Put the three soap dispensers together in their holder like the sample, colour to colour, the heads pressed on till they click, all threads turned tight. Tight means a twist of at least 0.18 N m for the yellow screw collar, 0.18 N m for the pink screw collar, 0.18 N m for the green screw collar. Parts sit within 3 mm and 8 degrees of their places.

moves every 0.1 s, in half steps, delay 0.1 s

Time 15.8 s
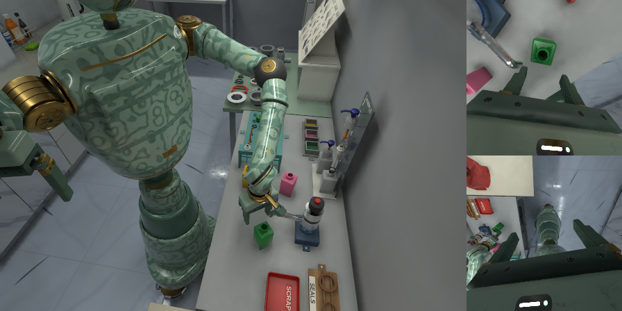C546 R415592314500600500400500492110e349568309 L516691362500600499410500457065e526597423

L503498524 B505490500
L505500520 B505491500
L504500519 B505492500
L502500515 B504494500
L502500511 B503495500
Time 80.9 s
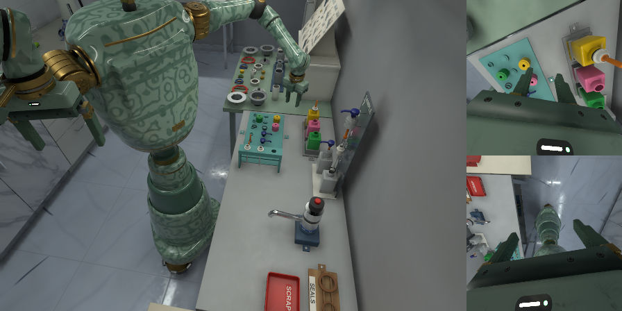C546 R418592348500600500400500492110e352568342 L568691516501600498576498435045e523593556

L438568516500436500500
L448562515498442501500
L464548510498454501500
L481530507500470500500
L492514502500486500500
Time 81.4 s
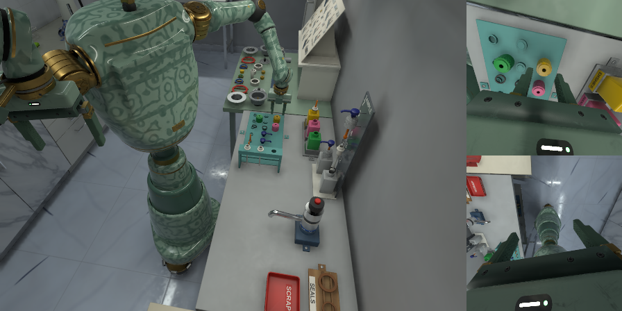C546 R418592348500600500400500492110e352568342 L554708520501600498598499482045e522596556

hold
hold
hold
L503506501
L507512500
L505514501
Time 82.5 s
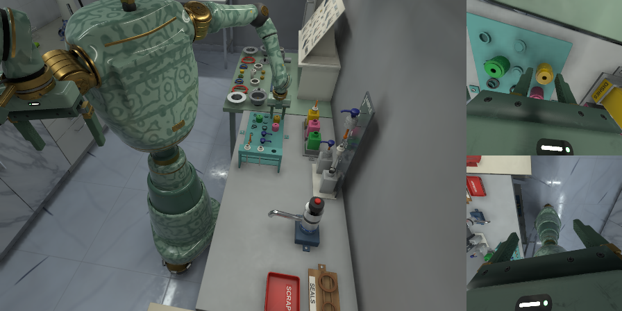C546 R418592348500600500400500492110e352568342 L554715520501600498599499486045e526600551

hold
L498498501502500499479
hold
L500500500
hold
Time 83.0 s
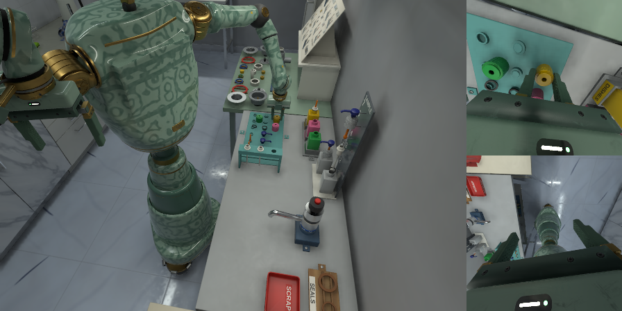C546 R418592348500600500400500492110e352568342 L554716520501600499599499486033e526600551

hold
hold
L502486499500498500500
L506468499498496501500
L522446494498492501500
L540428490500490500500
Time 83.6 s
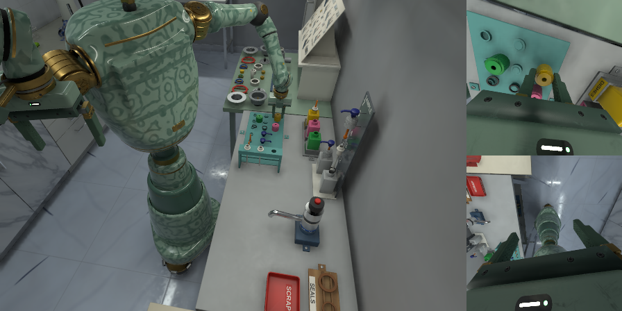C546 R418592348500600500400500492110e352568342 L556711520501600498599499488033e525599552

L554420484500486500500
L561418482500482500500
L566418482501480502500
L569418482501476502500
L570418481500474500500
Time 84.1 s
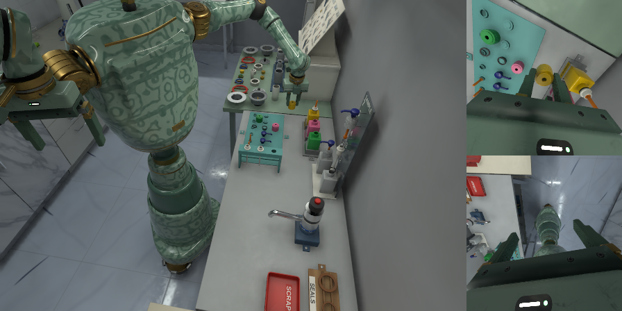C546 R418592348500600500400500492110e352568342 L572688516501600498600499504033e523594555

L572420480500476500500
L572422480500476500500e527486467
L572432480500476500500e533484454
L564462483502478499500
L548506487502480499500
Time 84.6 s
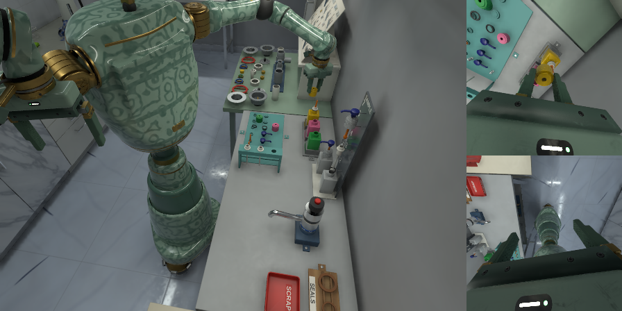C546 R418592348500600500400500492110e352568342 L592668510500600498596500527033e530591547

L527550495501484497500
L507576500499490498500
L499568503499494498500
L499544503502496499500
L498520501
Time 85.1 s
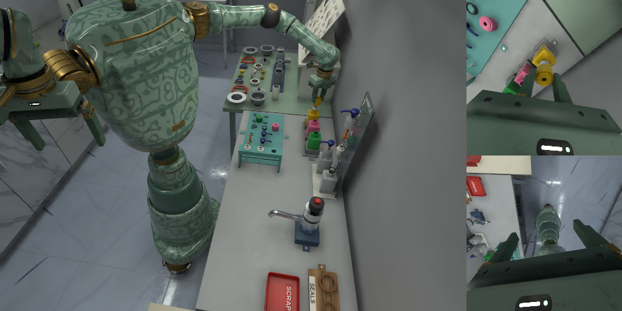C546 R418592348500600500400500492110e352568342 L597682509501600498592500538033e535596537

hold
L498500501
hold
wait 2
L500504500
L499506503
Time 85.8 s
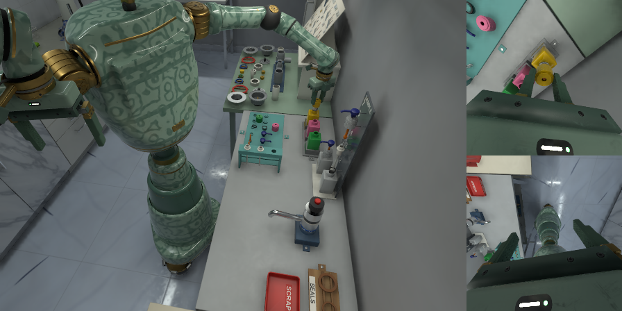C546 R418592348500600500400500492110e352568342 L597683509501600499592500539033e536597536

L499506503
L498506501
L498504501
hold
L500500500
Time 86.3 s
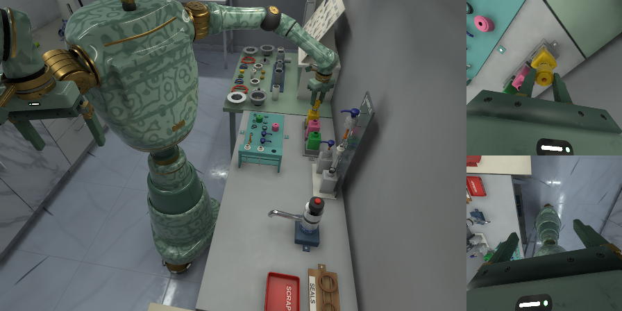C546 R418592348500600500400500492110e352568342 L597685510501600499592500539033e536598535

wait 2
L498504501
L498508501
L498508501
L500508500
L500506500
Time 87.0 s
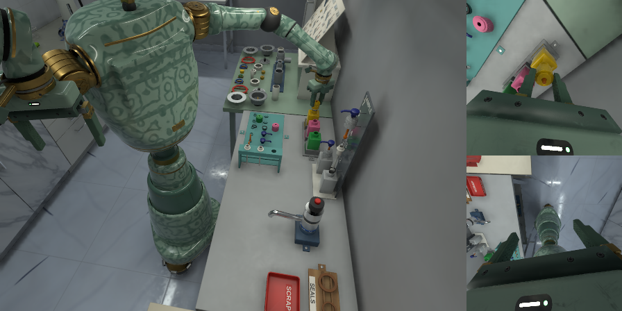C546 R418592348500600500400500492110e352568342 L597687510501600499592500539033e536598535

L500506500
L498506501
L498506501
hold
hold
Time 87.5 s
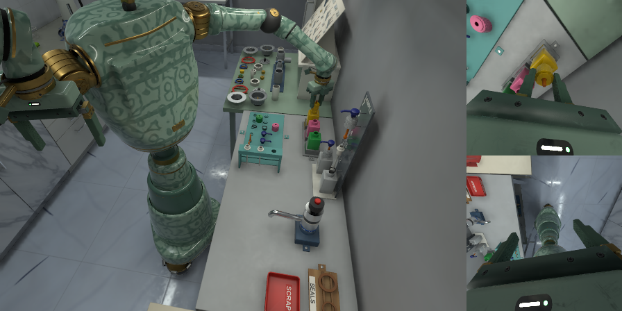C546 R418592348500600500400500492110e352568342 L596689510501600499592500539033e536599534

hold
L500508500
L500514500499506498500
L500512500500544500500
L500512500501584502500
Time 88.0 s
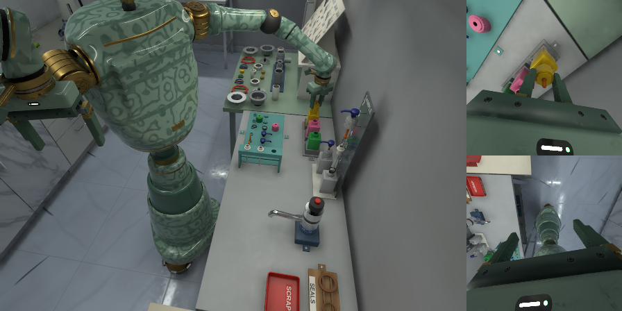C546 R418592348500600500400500492110e352568342 L597689510502600498593499537033e536600534

L501510502500602500500
L498502501500604500500
L498502501500604500500e500500500
L501502502500606500500
L501502502500606500500
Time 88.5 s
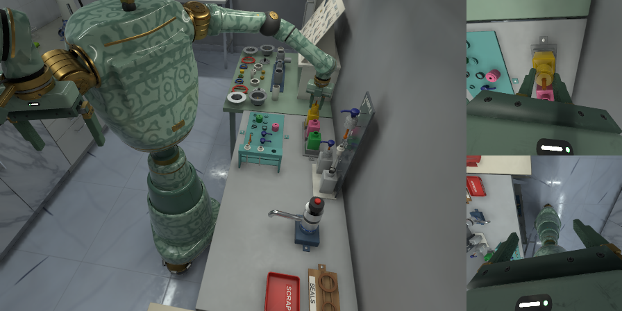C546 R418592348500600500400500492110e352568342 L597691509501600498586498449033e536602533

L499502503500604500500
L499502503500604500500
L499502503502606499500
L499502503502606499500
L499502503503604501500e499502498
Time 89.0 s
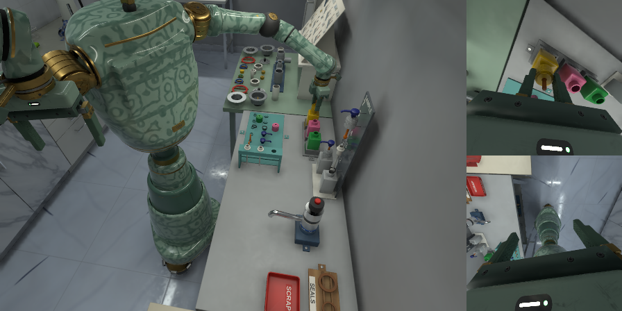C546 R418592348500600500400500492110e352568342 L597691509501600498502498400033e535604534

L499502503503604501500
L500502504502604499500
L500502504502604499500
L500502504502606499500
L500502504502606499500e501500497
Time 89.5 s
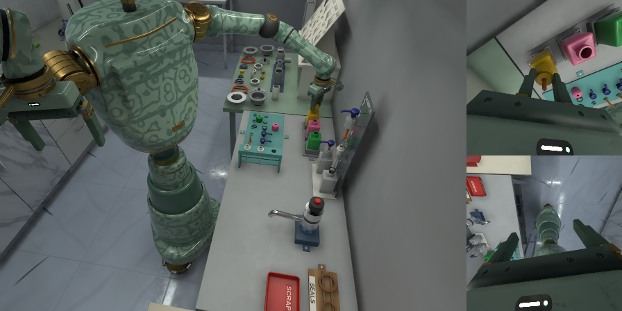C546 R418592348500600500400500492110e352569342 L597691509501600497417499444033e535605535

L499502503502604499500
L501502502503604498500
L502502503503606498500
L502502503502606499500
L502502503502604499500
